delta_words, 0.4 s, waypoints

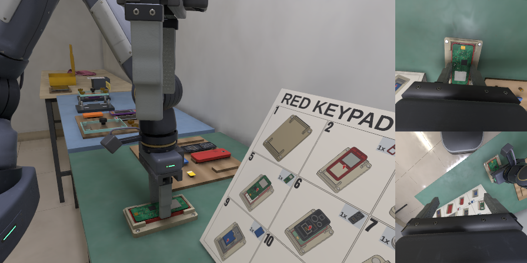R -37 49 274, 0 100 0, 0 0 100, 110. L -66 306 469, 0 100 0, -47 0 89, 44. Base. Camera 336, 1 31 95, 100 -3 0

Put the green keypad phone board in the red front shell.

R away 1 L right 0 tipaway 0 open 5 B500500500
